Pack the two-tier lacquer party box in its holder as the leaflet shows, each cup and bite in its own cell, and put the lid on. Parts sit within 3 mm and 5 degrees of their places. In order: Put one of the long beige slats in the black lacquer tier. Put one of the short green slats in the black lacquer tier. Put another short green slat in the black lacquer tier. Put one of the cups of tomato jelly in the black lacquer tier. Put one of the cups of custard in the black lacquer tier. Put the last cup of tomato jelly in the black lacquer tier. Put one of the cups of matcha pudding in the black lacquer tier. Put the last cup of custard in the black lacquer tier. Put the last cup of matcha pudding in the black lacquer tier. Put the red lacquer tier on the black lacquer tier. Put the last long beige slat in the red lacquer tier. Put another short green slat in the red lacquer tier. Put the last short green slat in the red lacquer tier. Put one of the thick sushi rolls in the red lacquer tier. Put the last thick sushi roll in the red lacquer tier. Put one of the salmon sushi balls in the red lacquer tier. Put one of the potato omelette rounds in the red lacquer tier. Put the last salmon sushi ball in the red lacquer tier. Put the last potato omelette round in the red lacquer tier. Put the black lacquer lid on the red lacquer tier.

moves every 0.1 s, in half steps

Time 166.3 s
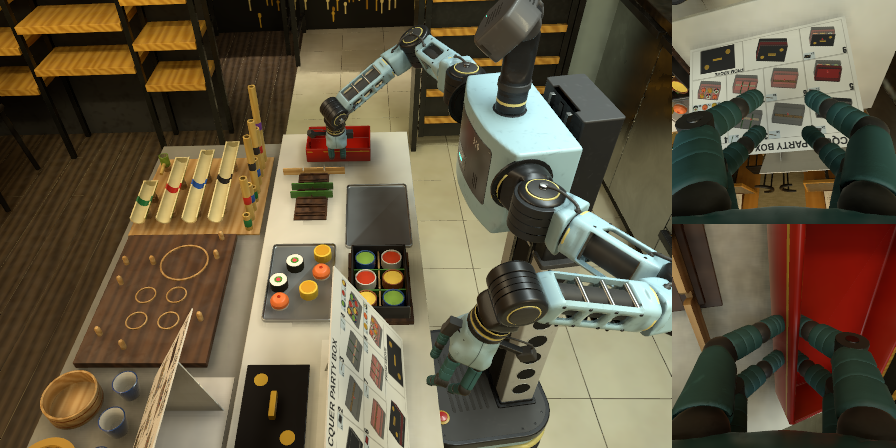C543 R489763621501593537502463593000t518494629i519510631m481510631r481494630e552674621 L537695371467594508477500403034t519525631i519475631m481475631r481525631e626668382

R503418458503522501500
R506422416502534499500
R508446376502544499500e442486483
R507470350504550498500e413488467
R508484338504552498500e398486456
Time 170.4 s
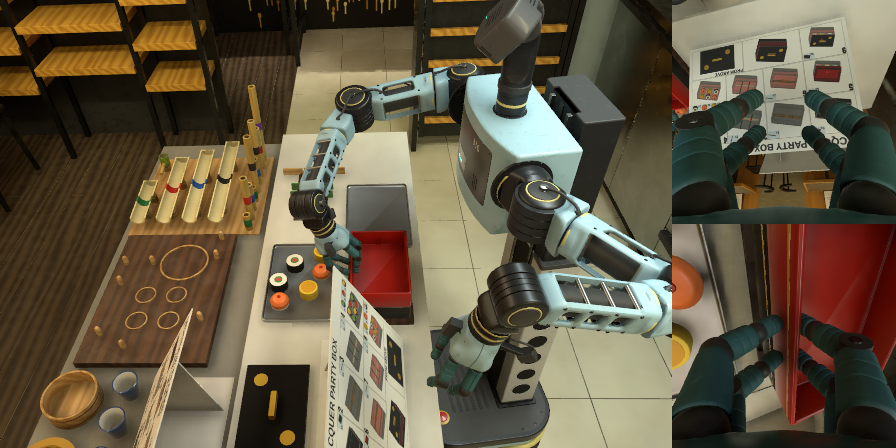C543 R498751483540592500592460498007t518490630i519514632m481513632r481490630e504681551 L537695371467594508477500403034t519525631i519475631m481475631r481525631e626668382

R504496503t500485501i500511499m500512499r500485500
R501484502t500489501i500508499m500508499
R500468504500502500500t500495501i500503500m500503500r500494501
R498444522499510503500
R493430547501522506500
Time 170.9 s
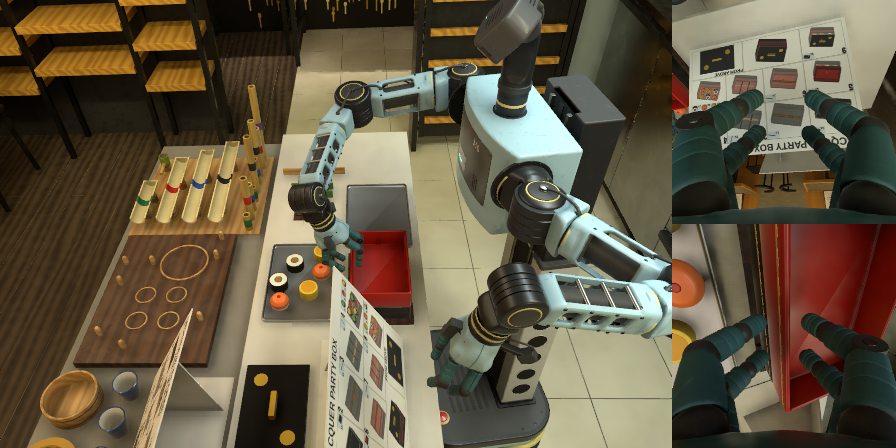C543 R497745484539592498592461496029t518478631i519522631m481522631r481478631e504678553 L537695370467594508477500403034t519525631i519475631m481475631r481525631e626668382

R483448588500536509500
R474480627502546512500
R469508652504554512500e535476653
R468520663505556513500
R468522663506556512500
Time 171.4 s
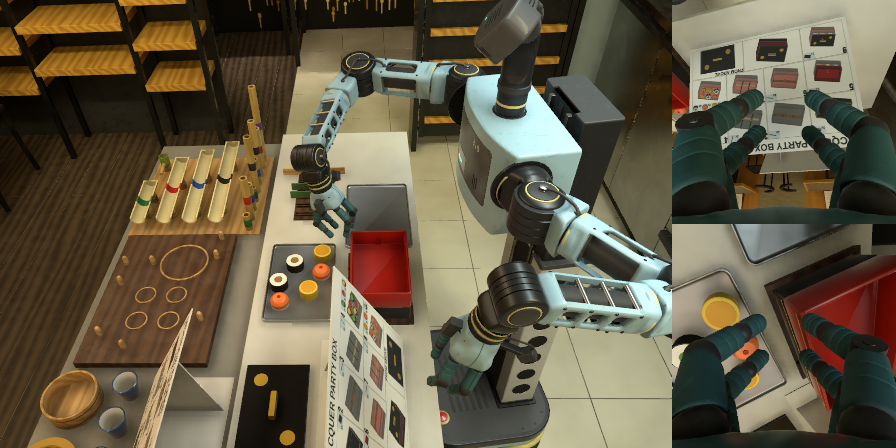C543 R491743511528595488588469464028t518478631i519522631m481522631r481478631e508672580 L537695371467594508477500403034t519525631i519475631m481475631r481525631e626669382

R468522663508556511500
R468522663510556511500
R465524663510558511500
R466526664510558511500
R467526662512556510500
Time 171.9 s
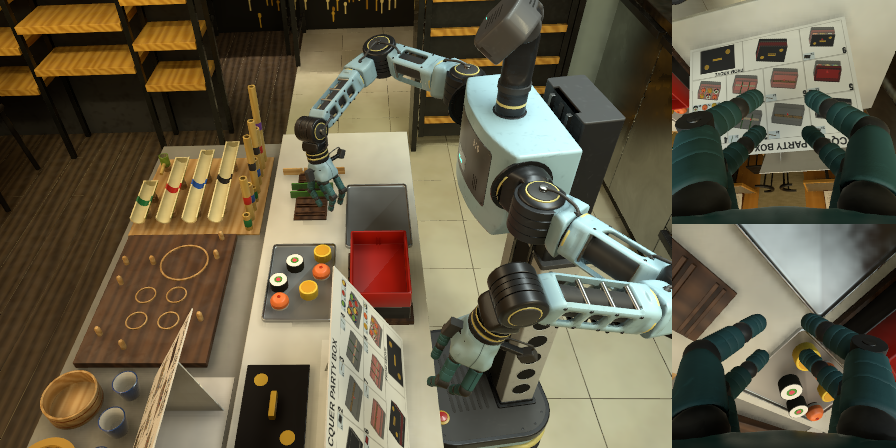C543 R483748543515598484568479430028t518478631i519522631m481522631r481478631e524672604 L537695371467594508477500403034t519525631i519475631m481475631r481525631e626669382

R468526663514556509500e572498560
R467524662515556508500
R465524663515558508500
R465524663515558508500
R465524663516558505500
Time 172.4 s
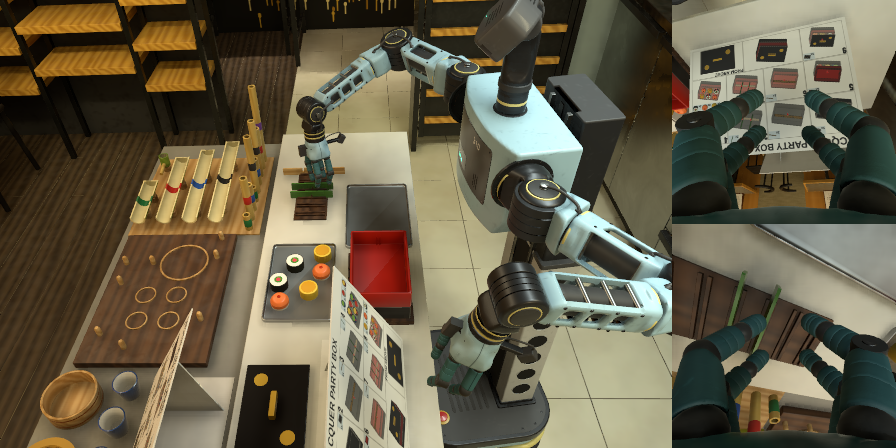C543 R476753577504599490535489407028t518478631i519522631m481522631r481478631e537672614 L537695371467594508477500403034t519525631i519475631m481475631r481525631e626668382

R467524662518556504500
R468524654517554502500
R471524639515550503500
R480528601513538502500
R489532560510526502500
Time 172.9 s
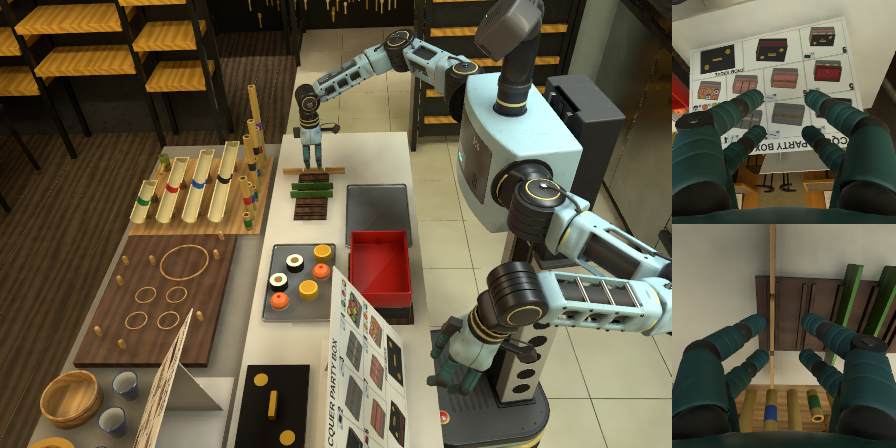C543 R470758605501600498501498400028t518478631i519522631m481522631r481478631e539674616 L537695371467594508477500403034t519525631i519475631m481475631r481525631e626668382

R495526525
hold
hold
hold
hold
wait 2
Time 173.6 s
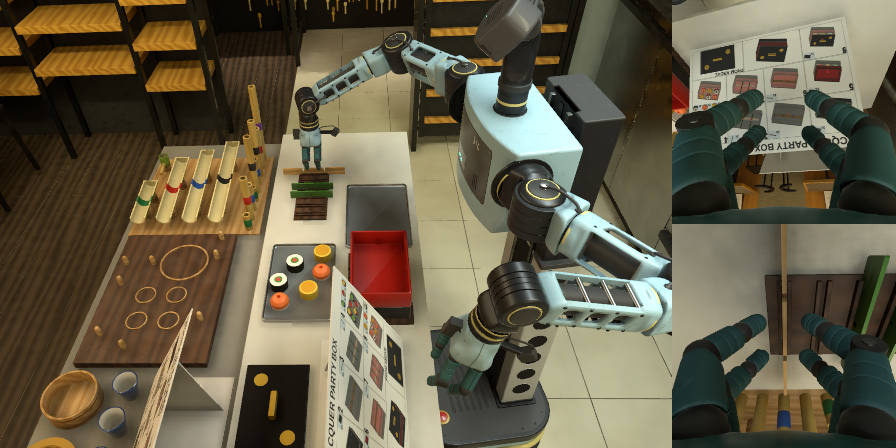C543 R469761606501600500498500400028t518478631i519522631m481522631r481478631e538675615 L537695371467594508477500403034t519525631i519475631m481475631r481525631e626668382

R502498499
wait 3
R502504499t500506500i500494500m500494500r500506500
R502512499
R502522499t500506500i500494500m500494500r500506500
R502530499t500506500i500494500m500494500r500506500e487504493
R502528499499500503500t500506500i500494500m500494500r500506500e490500494
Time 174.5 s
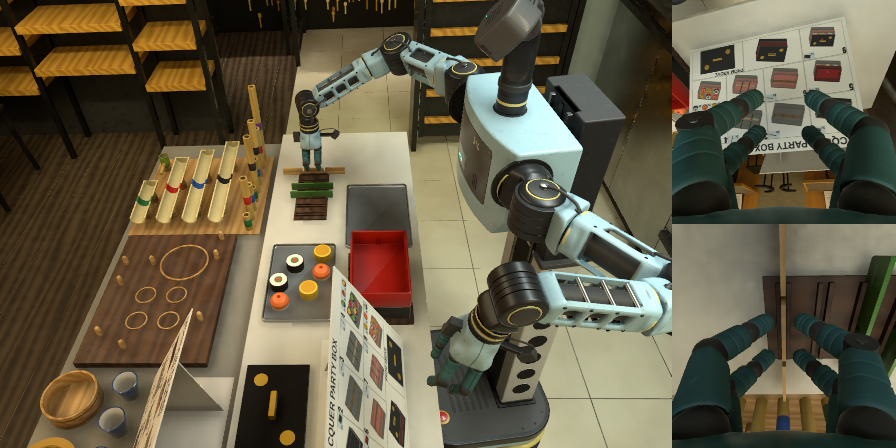C543 R469764606501600500498500400014t518485632i519515631m481515631r481484631e537676614 L537695371467594508477500403034t519525631i519475631m481475631r481525631e626668382

R502522499t500506500i500494500m500494500r500506500e491504496
R503512501t500506500i500494500m500494500r500506500e499502498
Rt500506500i500494500m500494500r500506500
Rt500503500i500494500m500494500r500506500
Rt500505497i500494497m500494497r500506497
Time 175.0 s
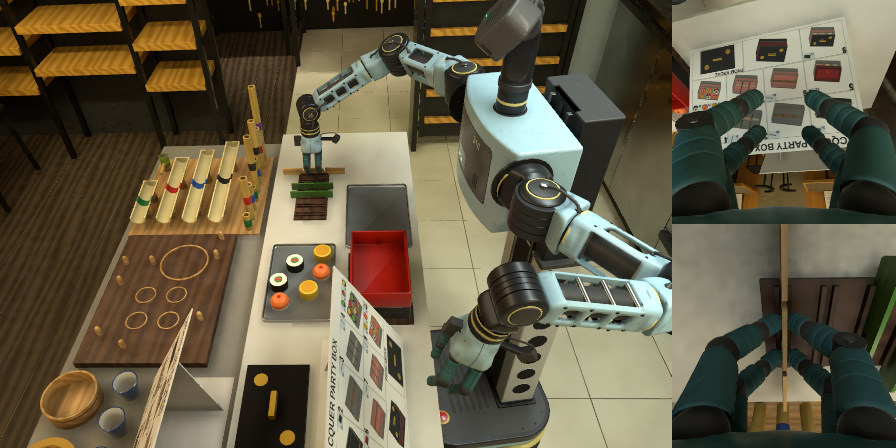C543 R469767606500600500498500400001t518492632i519509632m481509632r481492632e536676614 L537695371467594508477500403034t519525631i519475631m481475631r481525631e626668382

Rt500511494i500484492m500485492r500514492
R500498500t500517491i500476486m500477486r500523486
R500486500t500517491i500475485m500475485r500524486
R503470494500498500500
R514456470500488500500m500476486
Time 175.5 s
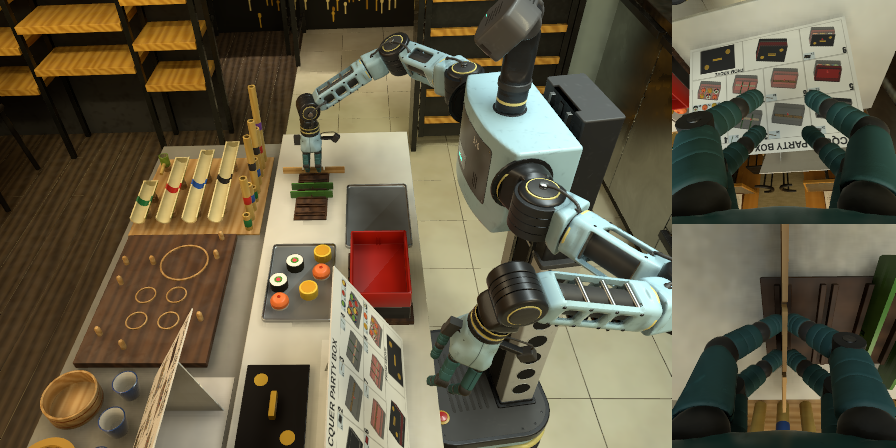C543 R469765606500600500498500400000t518493631i519508631m481507631r481493631e537675614 L537695371467594508477500403034t519525631i519475631m481475631r481525631e626668382

R526446437500474500500
R540448400500460500500
R550452375499454498500
R555458359499450498500
R556460353499448498500
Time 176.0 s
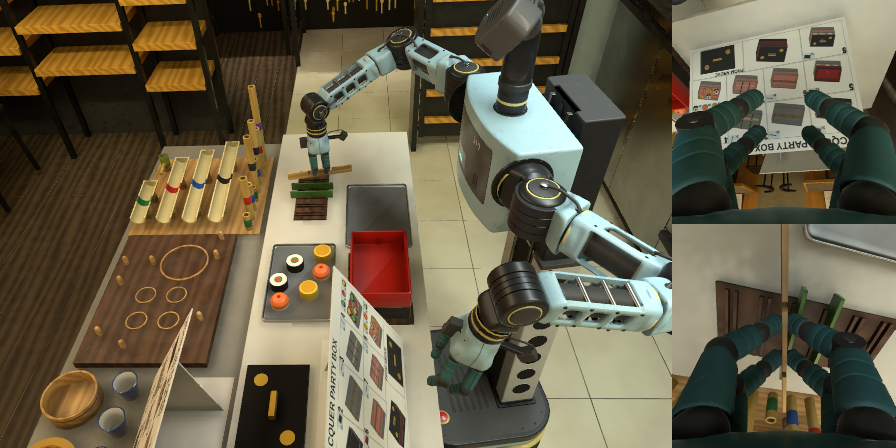C543 R476755587500600500523501403000t518494631i519508631m481507631r481493631e541673617 L537695371467594508477500403034t519525631i519475631m481475631r481525631e626668382

R558462352499448498500e477490490
R558460352499448498500e467486484
R558460352499448498500e454484477
R560460351499448498500e443486464
R560460351499448498500e433488454
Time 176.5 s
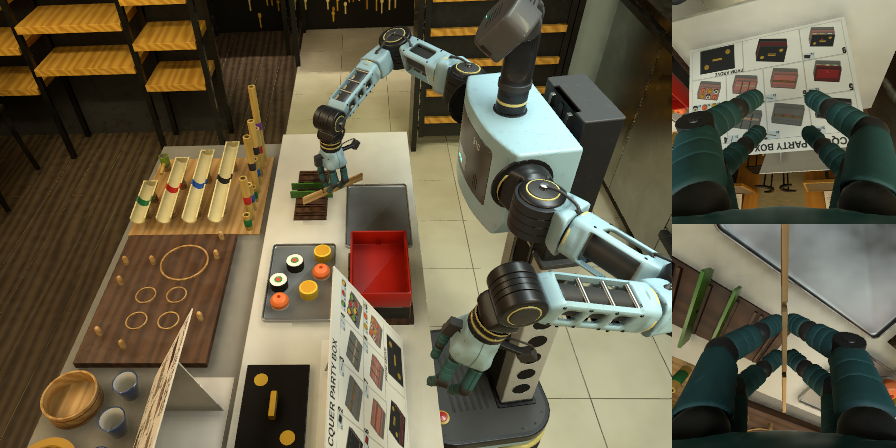C543 R488747556499600501557501418000t518494631i519508631m481507631r481493631e534670613 L537695371467594508477500403034t519525631i519475631m481475631r481525631e626668382

R560460351497448499500e426484440
R558460352497446499500e421482426
R561462353497446499500 Le503502501
R559462354499448498500
R561460353499448498500
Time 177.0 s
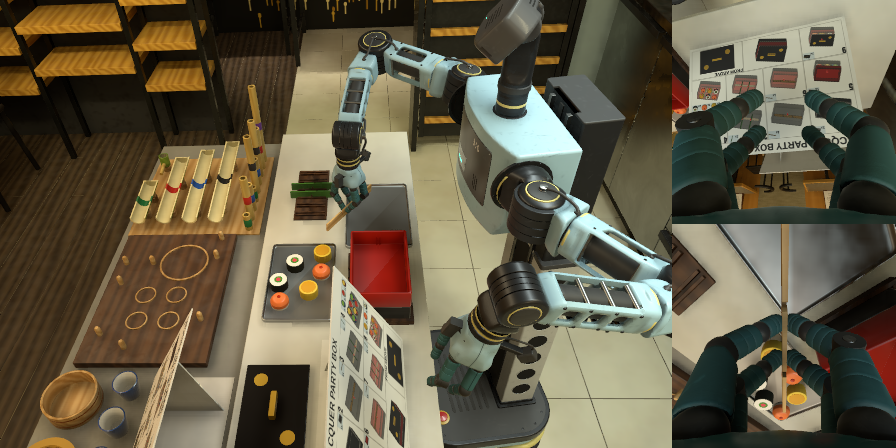C543 R499739526499600501583501444000t518494631i519508631m481507631r481493631e518666597 L537694371466594508477500403034t519525631i519475631m481475631r481525631e626668382

R560460351499448498500
R560460351497448499500
R560460351497448499500
R558468357497448499500
R552500376497452499500
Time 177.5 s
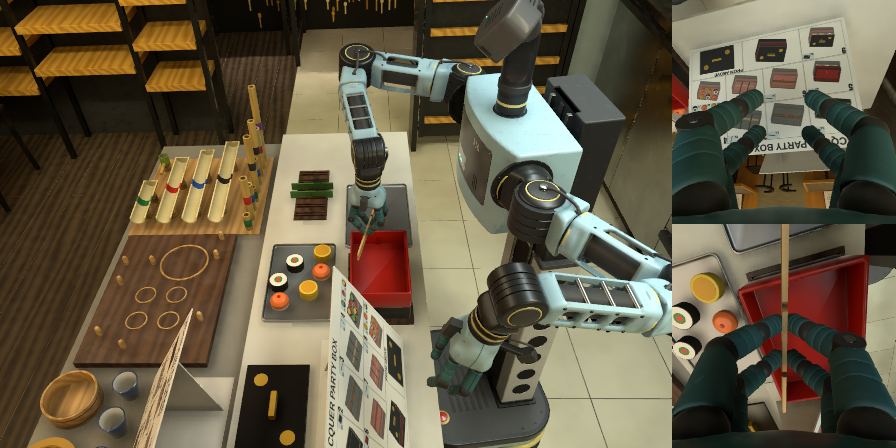C543 R511731495499600501598501478000t518494631i519508631m481507631r481493631e505663570 L537695371467594508477500403034t519525631i519475631m481475631r481525631e626668382

R542536404497456499500
R528554440497470499500
R515552472i500475484m500476485
R507534492
hold
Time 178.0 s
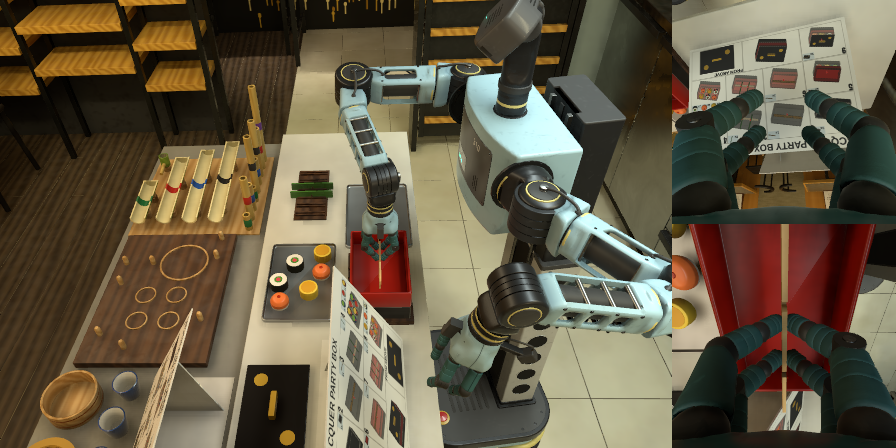C543 R516739482500600501600500498000t518493631i519507631m481507631r481493631e504667556 L537695371467594508477500403034t519525631i519475631m481475631r481525631e626668382

hold
hold
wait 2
R502500504
hold
R501500506
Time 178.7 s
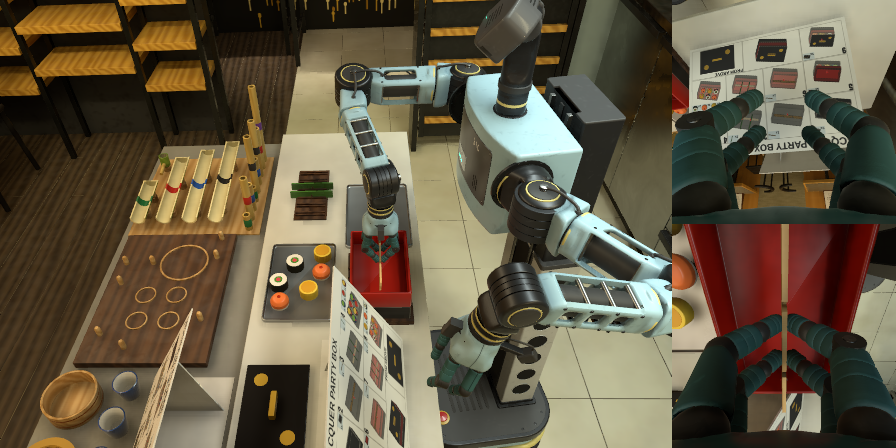C543 R516740482500600500600500498000t518493631i519507631m481507631r481493631e503668556 L537695371467594508477500403034t519525631i519475631m481475631r481525631e626668382

hold
hold
hold
hold
R501504502500498496500
R501510502500498491500
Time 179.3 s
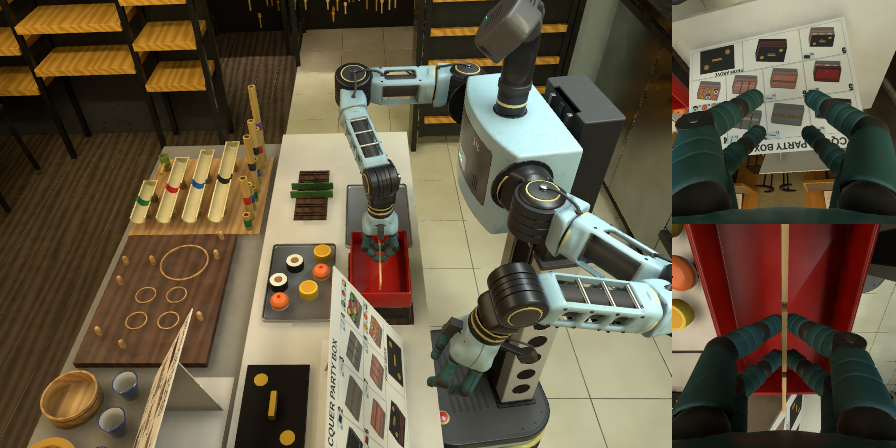C543 R516740483500600500600500498000t518493631i519507631m481507631r481493631e503668556 L537695371467594508477500403034t519525631i519475631m481475631r481525631e626668382

R499522503
R499532503
R501538502
R503540501t500515492
R503538501
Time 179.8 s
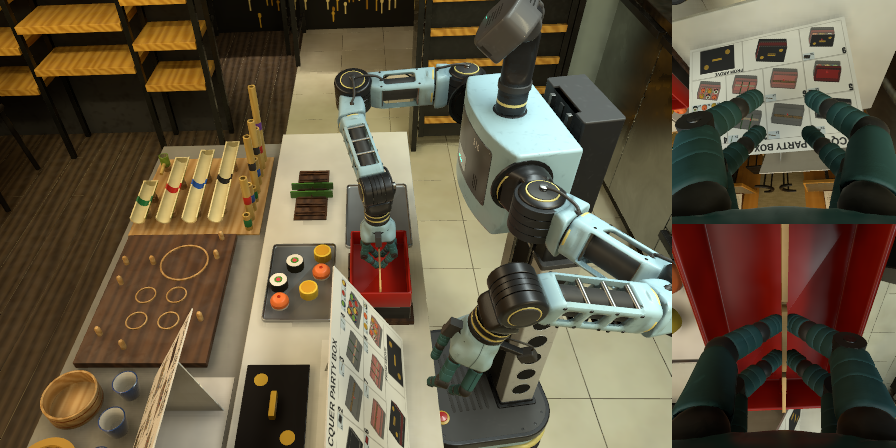C543 R516746482504600500600496499000t518493631i519507631m481507631r481493631e503672556 L537695371467594508477500403034t519525631i519475631m481475631r481525631e626668382

R502536504
R501530502498498501500
R501524502
R503516501
hold
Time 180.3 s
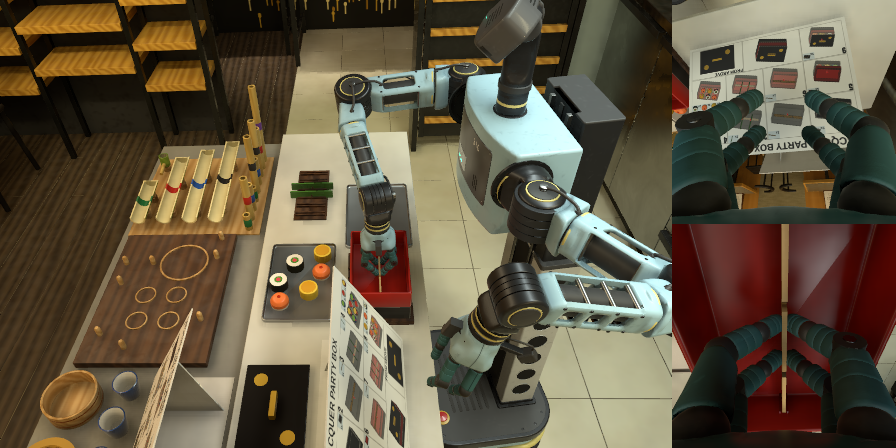C543 R516753482504600500600496500000t518493631i519507631m481507631r481493631e504675555 L537695371467594508477500403034t519525631i519475631m481475631r481525631e626668382

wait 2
R501500502t500508496i500487493m500488494r500512494
Rt500500501i500500501m500501500r500501500
Rt500498500i500502500m500502500r500498500
R502496504t500496500i500504500m500504500r500496500
R502486504t500489499i500510499m500510499r500490499
R502466504t500487500i500512500m500512500r500487500
